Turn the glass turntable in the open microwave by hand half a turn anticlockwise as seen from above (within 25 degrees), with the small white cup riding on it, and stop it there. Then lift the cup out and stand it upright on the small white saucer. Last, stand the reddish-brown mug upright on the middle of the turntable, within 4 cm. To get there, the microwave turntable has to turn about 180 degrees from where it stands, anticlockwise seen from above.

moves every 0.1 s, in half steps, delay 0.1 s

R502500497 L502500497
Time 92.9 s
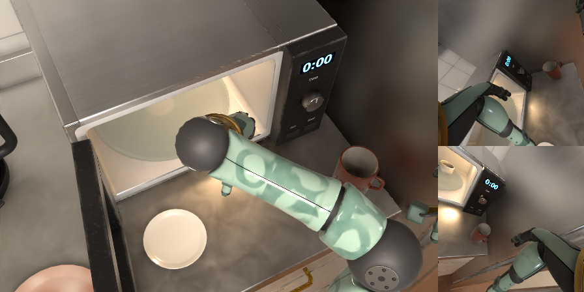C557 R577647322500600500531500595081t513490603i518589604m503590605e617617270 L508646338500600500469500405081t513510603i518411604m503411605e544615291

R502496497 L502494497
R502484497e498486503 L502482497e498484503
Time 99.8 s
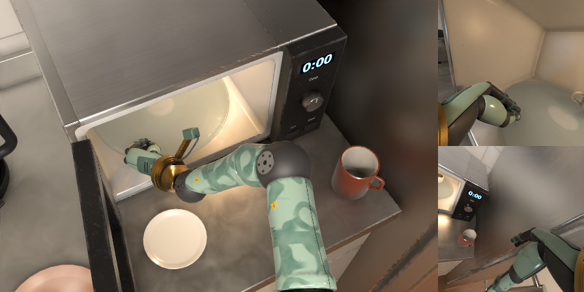C557 R586621323500600500531500595081t513490603i518589604m503590605e624592269 L466700379499561579600500501000t513466604i519458605m504462603e524636328

L557510503497514501500t500496499e540504501
L563510507498516499500i499503499
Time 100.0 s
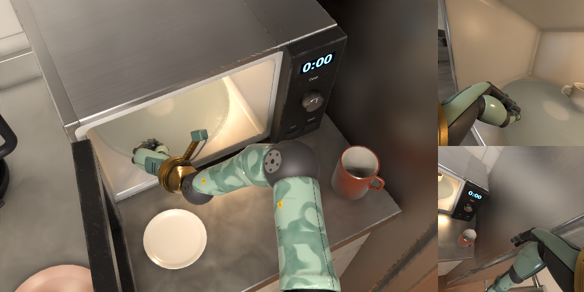C557 R586622323500600500531500595081t513490603i518589604m503590605e624592270 L471700379501561579600501498000t513466604i519458605m504462603e527635328

L566510514498518499500
L565510523497518501500
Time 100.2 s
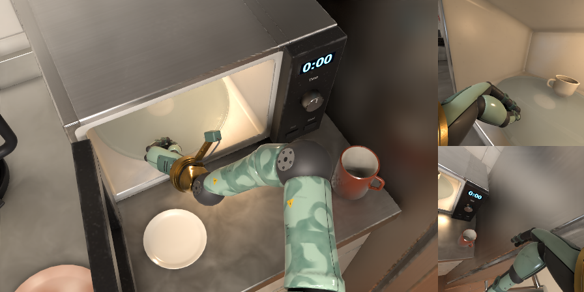C557 R586622323500600500531500595081t513490603i518589604m503590605e624592270 L478700381506561579600500492000t513466604i519458605m504461603e531635328

L560510529497518501500
L555510536497518501500m500499501
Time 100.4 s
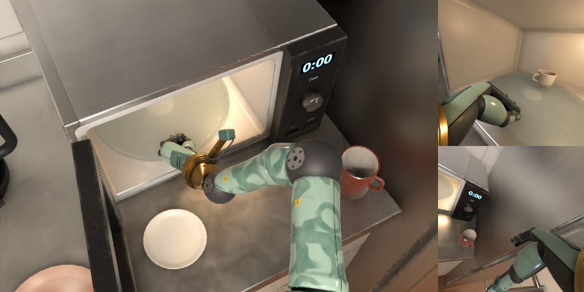C557 R586622323500600500531500595081t513490603i518589604m503590605e624592270 L487700384513561578599501483000t512466604i518458605m504461604e535634328

L551510545497516501500
L545510551498514499500
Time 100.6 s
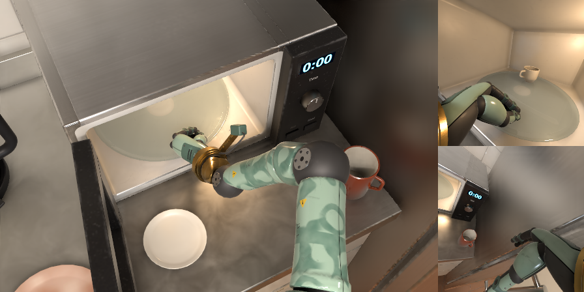C557 R586622323500600500531500595081t513490603i518589604m503590605e624592270 L491699388516561578598501478000t512466604i518458605m504460604e536635328

L539510553498514499500
L529510554497512501500i500502499
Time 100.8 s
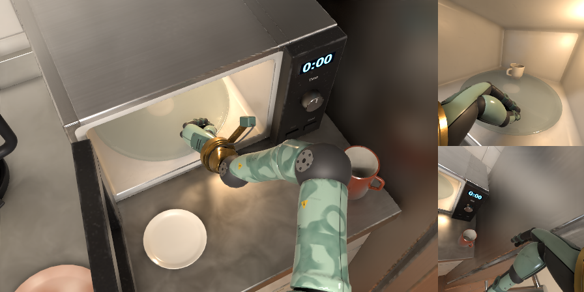C557 R586622323500600500531500595081t513490603i518589604m503590605e624592270 L497700395522561576596501472000t512465604i518458605m504460604e536637328

L520510545497508501500
L514510532
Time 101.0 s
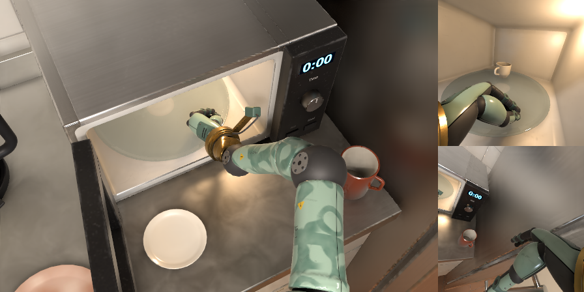C557 R586622323500600500531500595081t513490603i518589604m503590605e624592270 L499700400524561575595501469000t512465604i518458605m504460604e535638328

L510510517498502499500
Li499503499
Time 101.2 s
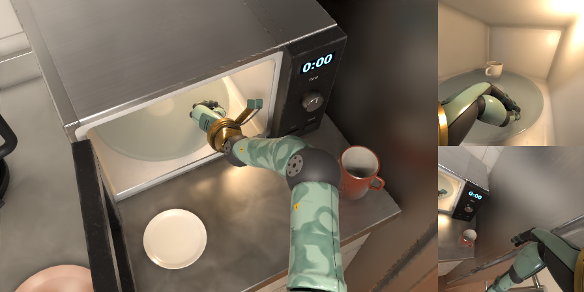C557 R586622323500600500531500595081t513490603i518589604m503590605e624592270 L500700404525561575595501467000t512465604i519458605m504460604e533640328

L506510499
hold
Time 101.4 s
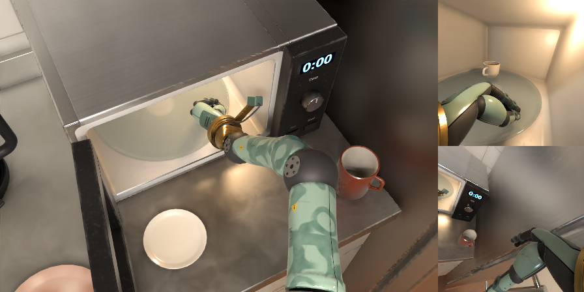C557 R586622323500600500531500595081t513490603i518589604m503590605e624592270 L500700405526561575594500467000t512465604i518458605m504459604e533640328

hold
L504496498
L501482496
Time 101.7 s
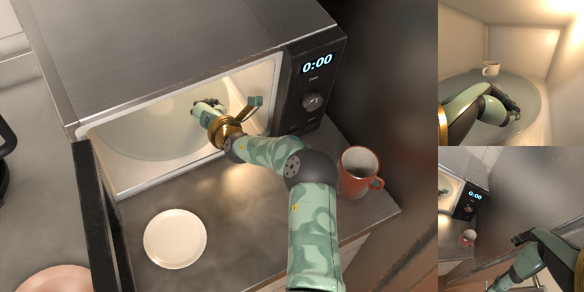C557 R586622323500600500531500595081t513490603i518589604m503590605e624592270 L500699405526562574594500467000t512465604i518458605m504459604e533640328

L483476486500494500500e504480498
L463478470502488501500
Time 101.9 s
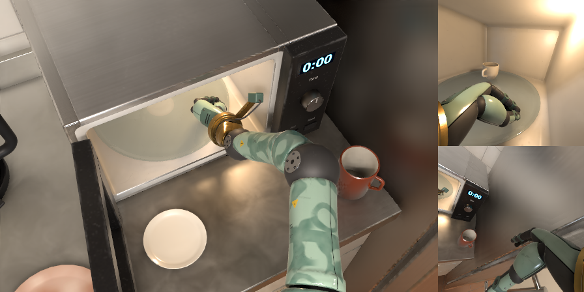C557 R586622324500600499531501595081t513490603i518589604m503590605e624592270 L500698405525562574595500468000t512465604i518458605m504459605e533638328

R502498487 L440480454502482501500
R501498488 L419486442500476500500
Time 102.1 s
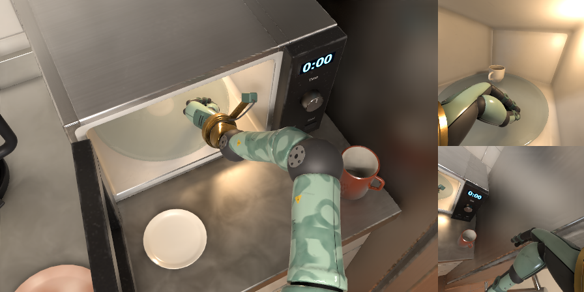C557 R586622323500600500531500595081t513490603i518589604m503590605e624592269 L492695400519562576597501475000t512465604i518458605m504459605e533634328

L413494440500476500500t500497499
R501502498 L414498445500476500500
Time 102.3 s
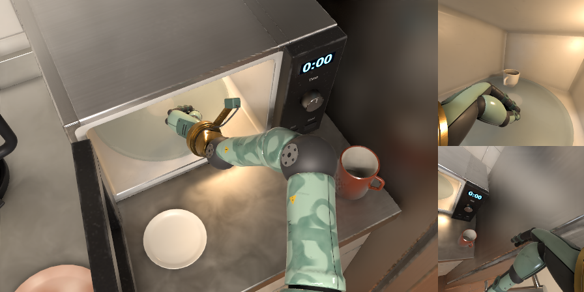C557 R586621323500600500531500595081t513490603i518589604m503590605e624592269 L482695393512562578599500484000t512465604i518458605m504459605e529632328

L416502449500476500500
L421508448500476500500
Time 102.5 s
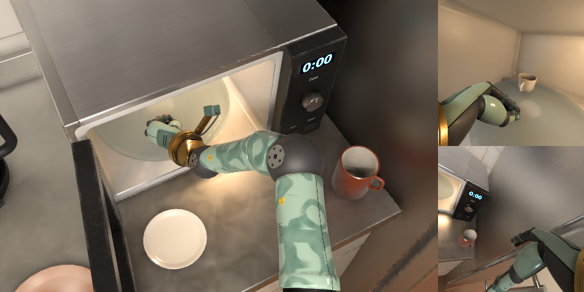C557 R585622323500600500531500595081t513490603i518589604m503590605e624592269 L474695389507562578600500491000t512465604i518458605m504459605e527632328

L436510456502480501500
L453512465501486503500
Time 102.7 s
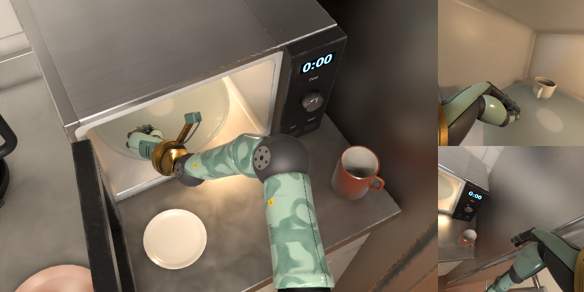C557 R586622323500600500531500595081t513490603i518589604m503590605e624592269 L465696384501562579600500500000t512465604i518458605m504459605e523632328

L476516479499492502500
L495520489e502532504
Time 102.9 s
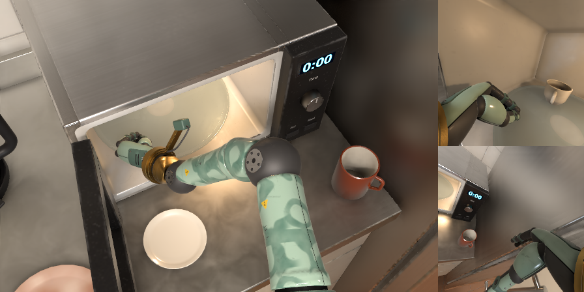C557 R586622323500600500531500595081t513490603i518589604m503590605e624592269 L460698381496562578600500504000t512465604i518458605m504459605e520635328

L512514494500500500500
L525504493500504500500
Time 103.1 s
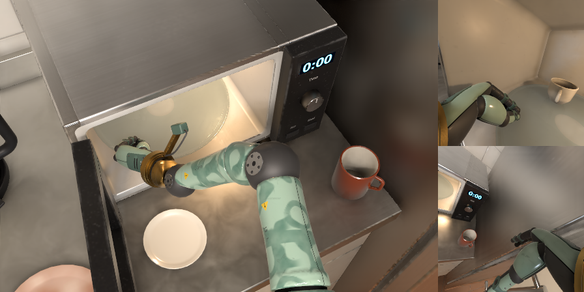C557 R586621323500600500531500595081t513490603i518589604m503590605e625592269 L461699381496562579600501504000t512465604i518458605m504460604e520637328

L540504491500508500500
L553504490498510499500
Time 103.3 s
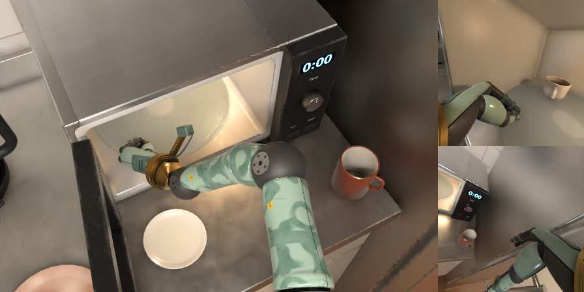C557 R586622323500600500531500595081t513490603i518589604m503590605e624592269 L464699380497561579600501503000t512465604i518458605m504460604e522637328

L563504497498512499500
L568504503500516500500
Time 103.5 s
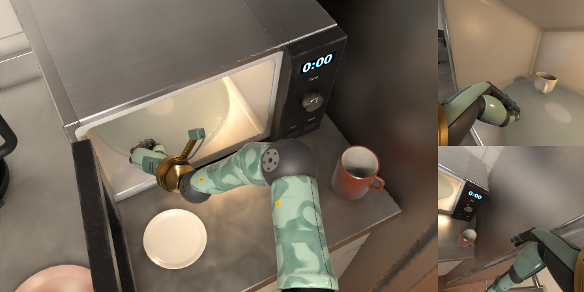C557 R586622323500600500531500595081t513490603i518589604m503590605e624592270 L472699380502562579600500497000t512465604i518458605m504460604e527634328

L568504510500518500500
L565504518498518499500
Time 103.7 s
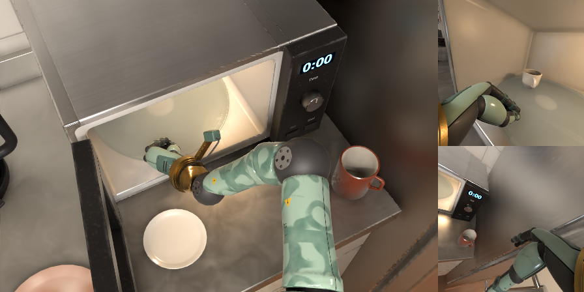C557 R586622323500600500531500595081t513490603i518589604m503590605e624592270 L478699380506561579600501493000t512465604i518458605m504460604e529634328

L562504526498518499500
L559504534498518499500i500502499e526508498
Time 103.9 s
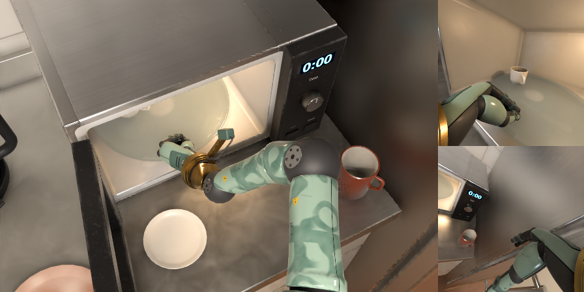C557 R586622323500600500531500595081t513490603i518589604m503590605e624592270 L484699383511561578599500486000t512465604i518458605m504460604e532633328

L556504541500518500500e523514499
L550504547500518500500e512518501
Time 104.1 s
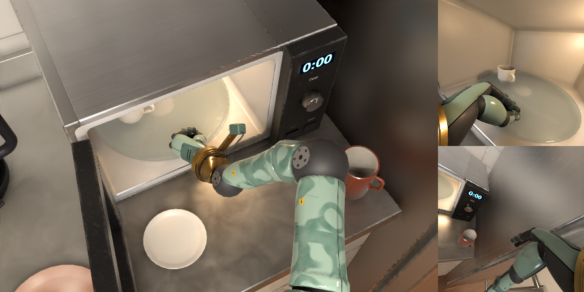C557 R586622323500600500531500595081t513490603i518589604m503590605e624592270 L491699387516561577598500480000t512465604i518458605m504459604e535634328

L542504548497514501500e501518503
L534504545497512501500e499518502
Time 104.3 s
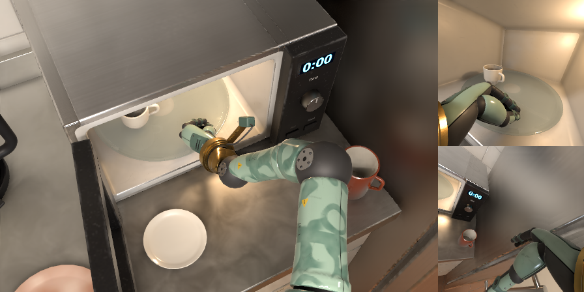C557 R586622323500600500531500595081t513490603i518589604m503590605e624592270 L496699394521562576596500473000t512465604i518458605m504459604e536636328

L524504536500508500500e496520502
L516504523500504500500e493516503
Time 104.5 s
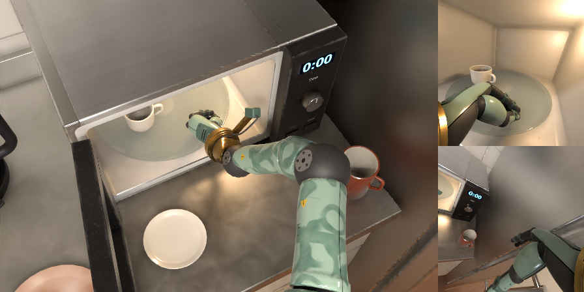C557 R586622323500600500531500595081t513490603i518589604m503590605e624592270 L498699398523562575595500470000t512465604i518458605m504459604e536636328

L509504508e496512502
L504504501500502500500i499503499e497508501
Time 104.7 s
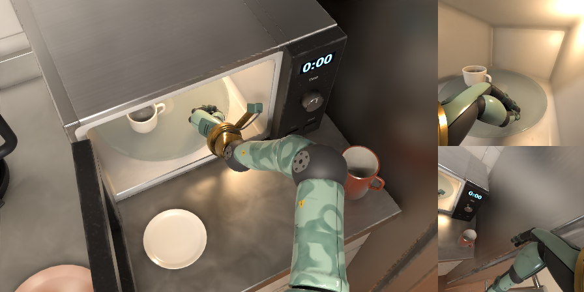C557 R586622323500600500531500595081t513490603i518589604m503590605e624592270 L499699400524562575595500469000t512465604i518458605m504459604e536637328

L504504498e500508500
hold
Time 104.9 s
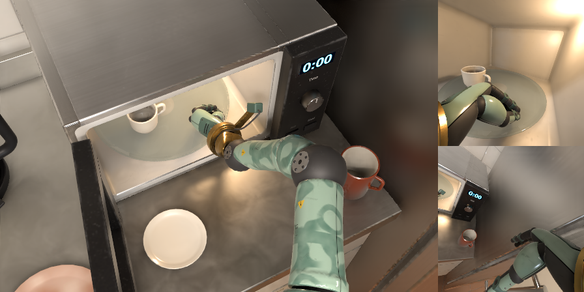C557 R586622323500600500531500595081t513490603i518589604m503590605e624592270 L499699400524561575595501469000t512465604i518458605m504459604e536638328

hold
L502492494
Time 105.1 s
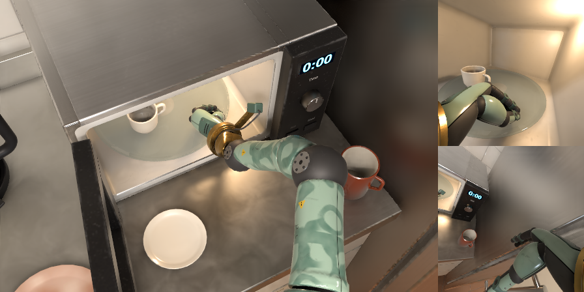C557 R586622323500600500531500595081t513490603i518589604m503590605e624592270 L499699400524561575595501469000t512465604i518458605m504459604e536638328

L497478491
L479468474503498499500
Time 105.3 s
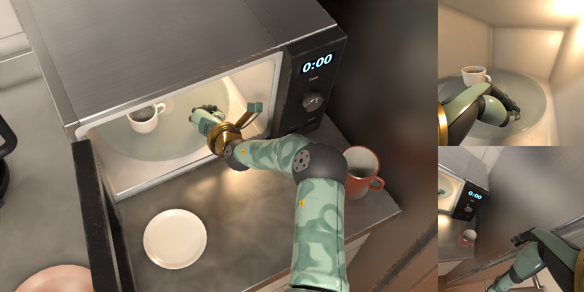C557 R586622324500600500531500595081t513490603i518589604m503590605e624592269 L499698400524562575595500469000t512465604i518458605m504459605e536635328

L462468452
L454468439503496499500
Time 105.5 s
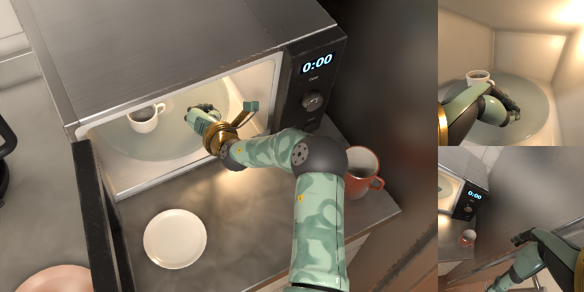C557 R586622324500600500531500595081t513490603i518589604m503590605e624592269 L495694396524561576595500470000t512465604i518458605m504459605e533630327

L448468438504496498500t501498499
L444472440504496498500t500501499i500498500m500497500
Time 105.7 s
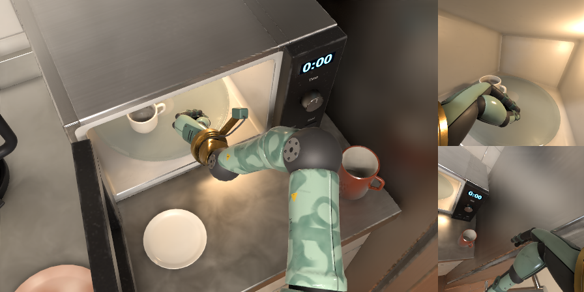C557 R586622323500600500531500595081t513490603i518589604m503590605e624592269 L491692390523560576596500471000t512465604i518458605m504459605e532627327

L441474445503496499500t500502500i500497500m500495500e461480493
L437476454504496501500t500512500i501487501m500483502
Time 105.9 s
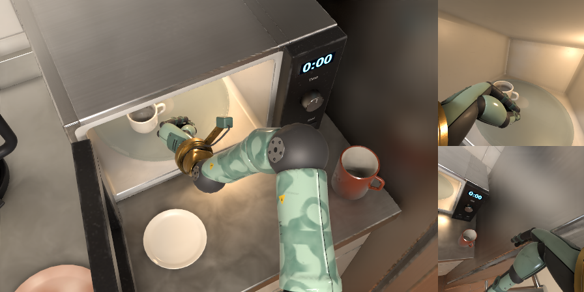C557 R586621323500600500531500595081t513490603i518589604m503590605e624592269 L484689384522559578596500472000t512466604i518457605m504458605e526623325

L435482465506494499500t500505501i500494501m500493501
L431494484506494499500t501511501i500488500m500489500
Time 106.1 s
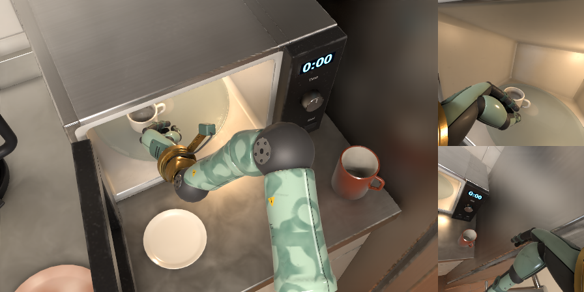C557 R586622323500600500531500595081t513490603i518589604m503590605e624592269 L475686379521557579597500475012t512472604i518449606m504447606e519621324

L432504504504494501500t501503500i499497499m500498499
L445508513503496499500t501510500i500490499m500490499
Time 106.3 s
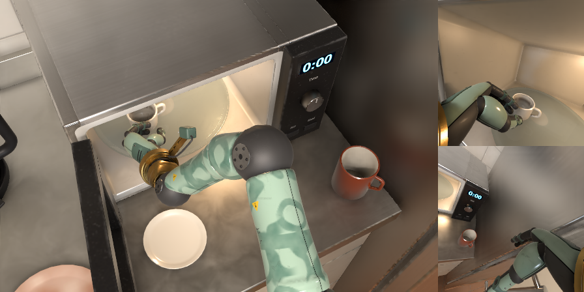C557 R586622323500600500531500595081t513490603i518589604m503590605e624592269 L467686380519556581597500476018t513476605i518445605m504445605e513623323

L465508512503496499500t500516500i500484500m500486500
L484504506t500524500i500476500m500482501
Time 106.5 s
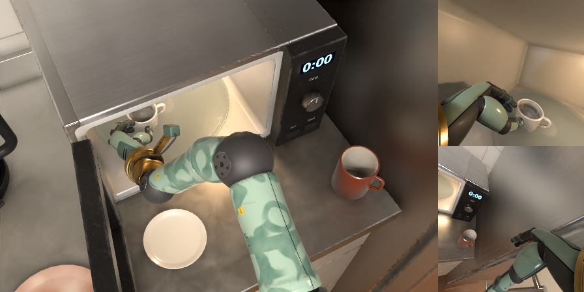C557 R585622323500600500531500595081t513490603i518589604m503590605e624592269 L463687381519555581597500477025t513479604i518442605m504441605e510624323

Lt500525500i500476500m500479501
Lm500482500
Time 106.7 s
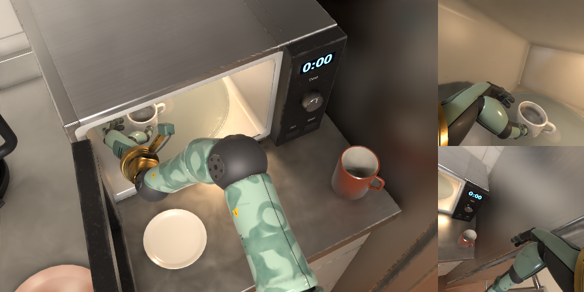C557 R586622323500600500531500595081t513490603i518589604m503590605e625592269 L461688382518555582598500478061t513498605i518422606m504426606e509626323

Lm500488499
L501500498i500498500
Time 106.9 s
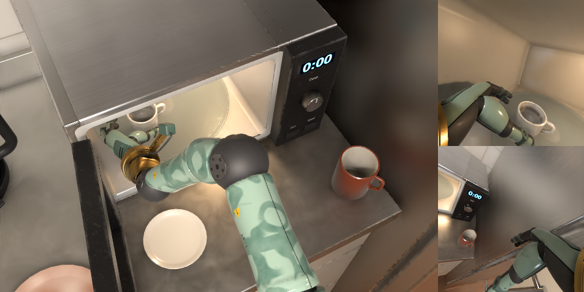C557 R586622323500600500531500595081t513490603i518589604m503590605e625592269 L462687382518555582598500478078t513506605i518415605m503416606e509626323

L503506509
L507512522
